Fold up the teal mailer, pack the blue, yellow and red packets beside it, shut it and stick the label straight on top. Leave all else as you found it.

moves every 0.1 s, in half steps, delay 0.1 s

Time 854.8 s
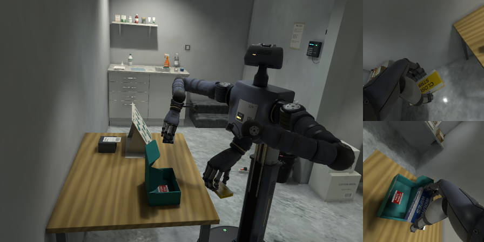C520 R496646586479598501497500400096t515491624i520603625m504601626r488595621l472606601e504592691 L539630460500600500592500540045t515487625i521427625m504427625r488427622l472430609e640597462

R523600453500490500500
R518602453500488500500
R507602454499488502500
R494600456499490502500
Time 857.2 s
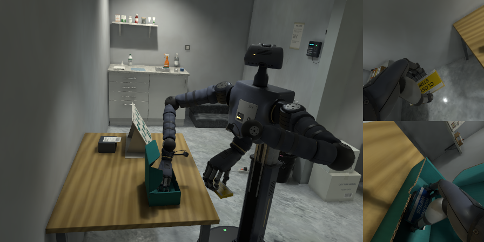C520 R491707566480598497513500401096t515491624i520603625m504601626r488595621l472606601e493619660 L539630460500600500592500540045t516487625i521427625m504427625r487427621l472430609e640597462

Rt500504501i500499500m500498500
Rt500499500i500501500m500501500r500501500l500501499
Rt500498499i500502499m500502500r500503500l500502498 Lt499488499
Rt500498499i500503498m500503500r500504500l500504497
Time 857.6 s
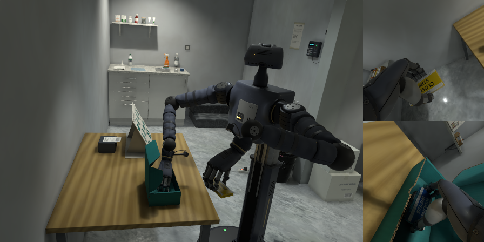C520 R491707566480598497513500401096t515489624i520604625m504602625r488595621l472606600e493619660 L539630460500600500592500540045t516487624i521427625m504427624r487427621l472430609e640597462

Rt500497499i500504498m500504500r500505500l500505497
Rt500494498i500505498m500507498r500514498
hold
Rt500497498i501502499l500498502
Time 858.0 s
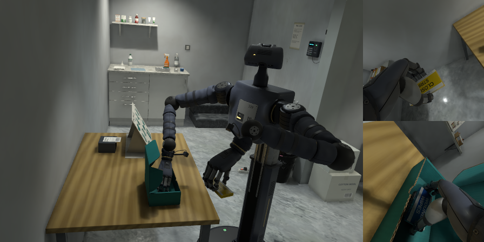C520 R491706566480598497513500401096t515485622i520609622m503608624r487606621l471612597e493619660 L539630460500600500592500540045t516487624i521427625m504427624r487427621l472430609e640597462

Rt500499499r500503499l500497502
hold
hold
R502492501 L499502506
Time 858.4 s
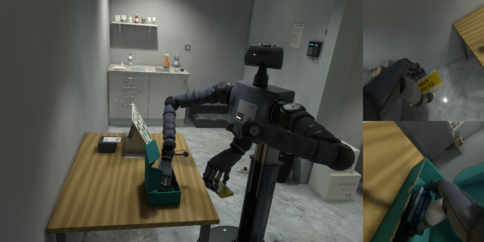C520 R491706566480598497513500401096t515484621i521610622m503610623r487611619l472609599e493619660 L539630460500600500592500540045t516487624i521427625m504427624r487427621l472430609e640597462

R504456502 L492516541500502500500
R506416506e492452523 L484532577500504500500
R524406519e498450538 L479540595500504500500
R545420535e509464550 L478540597500504500500
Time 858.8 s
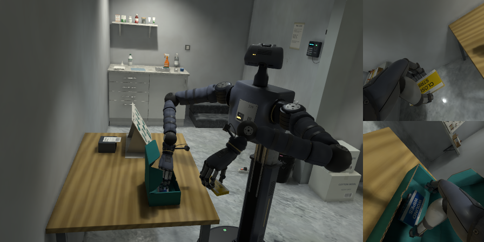C520 R492695567480598497513500401096t515483621i521610622m503610623r487611619l472609599e492614663 L537634470500600500592500539045t515487624i521427625m504427624r487427621l472430609e638599462

R559440552501502498500e520476560 L478540597500504500500
R557454567502504496500e529476570 L476540596500506500500
R539468584504512493500e538470582 L474542595
R515478596507520488500e545460585 L474542595500504500500
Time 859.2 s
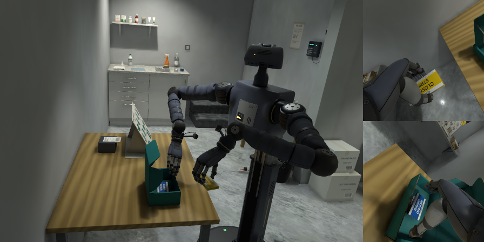C520 R504682579481598498510500401096t515483621i521610622m503610623r487611619l472609599e496608676 L532643491500600500594500535045t515487624i521427625m504427624r487427621l472430609e628604462

R497486596508526484500 L473542594500504500500
R487490588508528484500 L473542594500506500500
R480494580509530482500 L472544591500506500500
R475494573509532482500 L472542591e424534532
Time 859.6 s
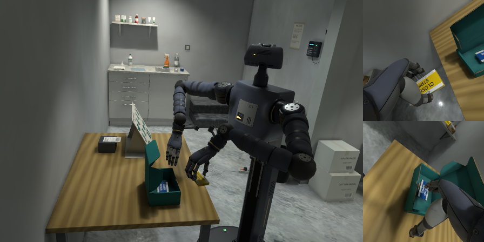C520 R503680599492599506492506401096t515483621i521610622m503610623r487611619l472609599e506600692 L526652511500600500595500532045t515487624i521427625m504427624r487427621l472430609e613612466

R471494571509532482500 L470544590500504500500
R470496568510532481500 L467544591500506500500
R466498555510532481500 L467544591
R460498540509532482500 L466544589500504500500t498487499m500504500r501501500
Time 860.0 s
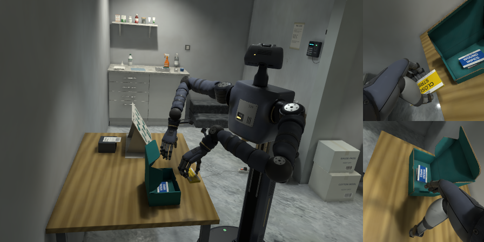C520 R498679614508599513470515406096t515483621i521610622m503610623r487611619l472609599e515594701 L519662530500600500596500529045t515487624i521427625m504427624r487427621l472430609e597620474

R453498525509532482500 L465546588502504501500e435530558
R450500517509532482500 L461546586502504501500
R449500511508532481500 L458546584500506500500
R449498511508532481500 L454548582
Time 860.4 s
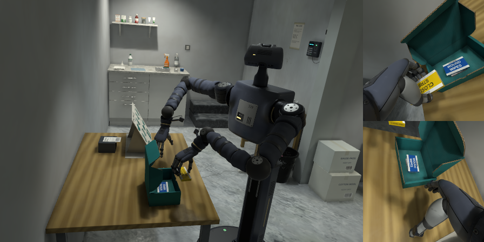C520 R488678620525596515451526417096t515483621i521610622m503610623r487611619l472609599e515594701 L511672549500600500596500526045t514487625i521427625m504427625r487427621l472430609e583627486

R450498512509532482500 L450548577499504502500
R449500507509530482500 L444550572501504503500t501488499e455516571
R446502494509530482500 L431550554502506501500
R442502481509532482500 L426546533
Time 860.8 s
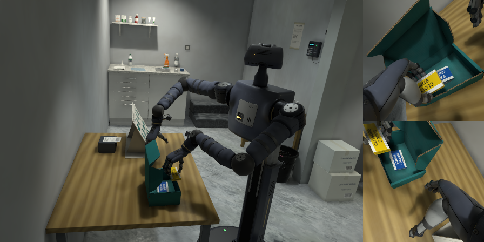C520 R478678621542590513438539432096t515483621i521610622m503610623r487611619l472609599e511595697 L500682565500600500597500523045t514487625i521427625m504427625r487427621l472430609e572632502

R442502473509532482500 L452530513500502500500
R443502472509532482500e455510444 L483510502
R452502463509532482500
R458500455508532484500
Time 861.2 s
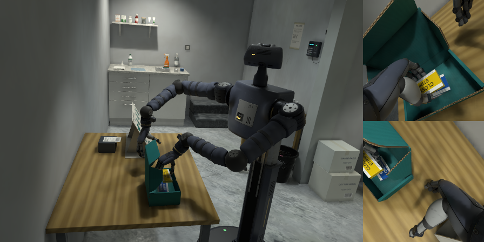C520 R466678616556582508430552451096t515483621i521610622m503610623r487611619l471609599e502598687 L491687568501600500598499521045t515487625i521427625m504427625r487427621l472430609e567633511

R464504449509532482500
R467504451508530484500 L498500499
R481502467506518489500
R493500487
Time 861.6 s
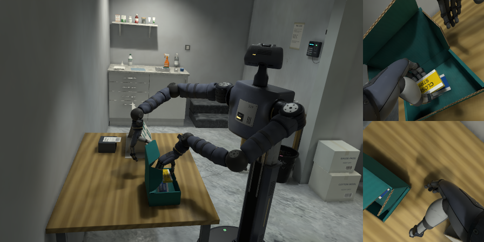C520 R459679605567574499429563470096t515483621i521610622m503610623r487611619l472609599e494601673 L491687568500600500598500521045t515487625i521427625m504427625r487427621l472430609e567633511

hold
hold
hold
hold
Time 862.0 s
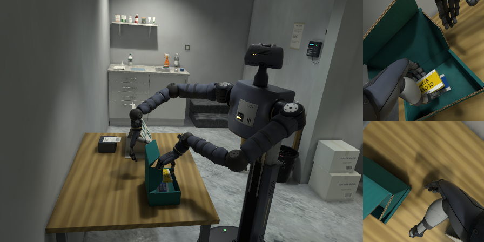C520 R459678604567574498429564471096t515483621i521610622m503610623r487611619l472609599e493602671 L491687568500600500598500521045t515487625i521427625m504427625r487427621l472430609e567633511

hold
L501500498
L501500498
hold
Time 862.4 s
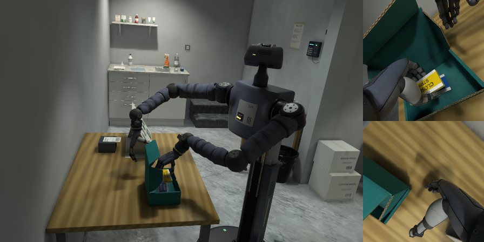C520 R459679604567574498429564471096t515483621i521610622m503610623r487611619l472609599e493602671 L491687568500600500598500521045t515487625i521427625m504427625r487427621l472430609e567633511

hold
L494542499
L488580498
L491582500
L496558500e505516516
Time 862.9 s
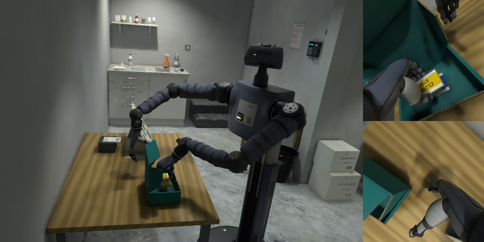C520 R459679604567574499429564471096t515483621i521610622m503610623r487611619l472609599e493602671 L490696568501600500598499521045t515487625i521427625m504427625r487427621l472430609e568636513

L502532501
hold
Lt501487498m500505498
hold
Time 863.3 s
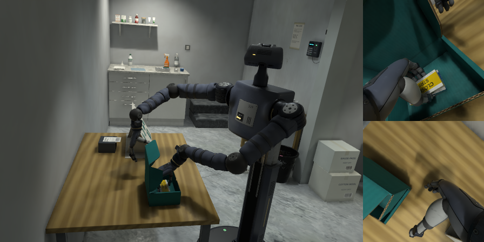C520 R459679604567574499429564471096t515483621i521610622m503610623r487611619l472609599e493602671 L489704568500600500598500521045t515487625i521427625m504427625r487427621l472430609e569639516

Rt500504502i500497502m501495502r500495502l500496503 Lt501491499i500504499m500503499r500501500
Rt500512504i500490504m501487502r500488502l501490507 Lt500497500i500502500m500501500
Ri500488503r500488502 Lt500501500i500499500m500499500r500499500l500499500
Rt500510502i500489502m500489500r500493501l501493504 Lt499502500i500498500m500498500r500497500l500497500
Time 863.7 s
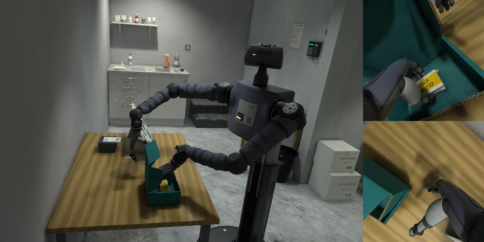C520 R459679604567574498429564471096t515487622i521607624m504605625r487606621l472605602e493602671 L489704568500600500598500521046t515487624i521426625m504427625r487427621l472430609e569639516

Ri500494500r500494500l500496502 Lt500503500i500497500m500496500r500496500l500496500
Ri500496500l500499501 Lt500504500i500496500m500495500r500495500l500495500
Rt500503500i500498500l500499501 Lt500506500i500490500m500490500r500490500l501487500
Rt500505501i500498501m500498501l500498501 Lt500502500
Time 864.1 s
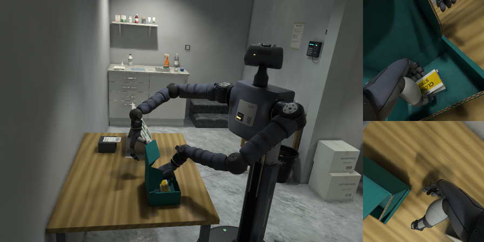C520 R459679604567574498429564471083t515497624i521595625m504595625r487596621l472598606e493602671 L489704568500600500598500521052t515490625i521423625m504423625r487423621l472426609e569639516

Rt500502500i499500500m500500501 Li500494500
Ri499500500
Ri500500499m500501500 L500494500t500499500l499498500
R502500501502500501500 L500468500t500499500
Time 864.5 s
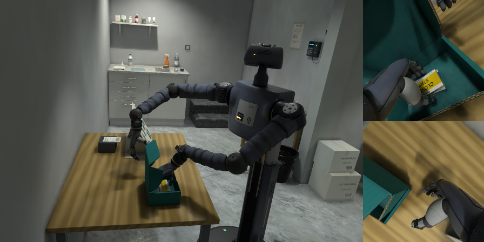C520 R459679604567574498429564471080t515500625i520594626m504594626r487595621l472596607e493602671 L489704568500600500598500521063t515493625i521415626m504415625r487415621l473414609e569639516

L500438500
L506424501l500499500
L512428502e492472477
L511456501
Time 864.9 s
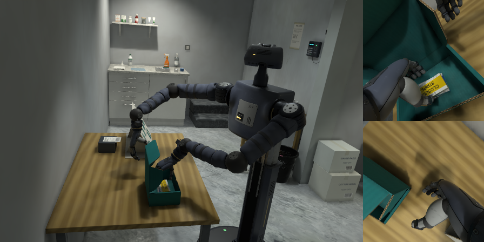C520 R459679604567574499429564471080t515499624i521594625m504595626r487595621l472596607e493602671 L490693568500600500598500521062t515492624i521415626m504415625r487414621l472412609e568635513

L504484500
L502500501500500500500
L500500500
L504494500t500504500i500495500m500495500r500495500l500497499
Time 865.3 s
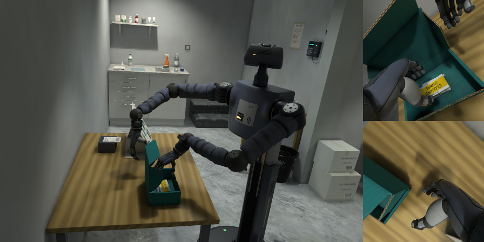C520 R459679605567574499429564471080t515499624i521594625m504595626r487595621l472596607e493602671 L491687568500600500598500521062t515492624i521415626m504415625r487414621l472412609e567633511

L528464506499506502500t500513500i500487500m500487500r500487500l500490497
L553432515501510503500t500513500i500487500m500487500l500489496
L564414516501512503500r500491500e505472462
L562408515499512502500
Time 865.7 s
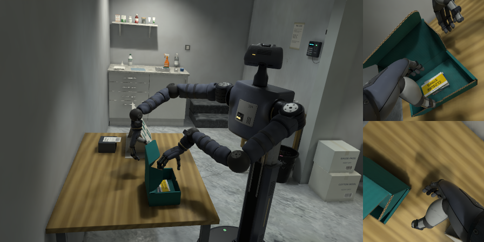C520 R459679605567574499429564471080t515499624i521594625m504595626r487595621l472596607e493602671 L498678570498600500599502517087t515504625i521402626m504402625r487403622l472402606e569632507

L557404512499514502500t500501500
L549400510499514502500
L539396507499514502500e488452480
L529394504499514502500
